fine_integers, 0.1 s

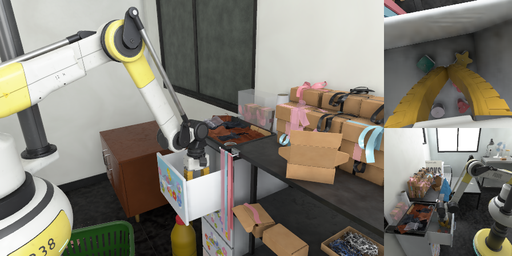R 350 481 34, 1 -12 -99, -72 -69 8, 0. Camera 592 -315 606, -28 90 -33, 96 28 -5
35030,48096,3449,27953,-11818,810,0

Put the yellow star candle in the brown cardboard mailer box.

34291,47522,4331,28739,-9371,218,3008
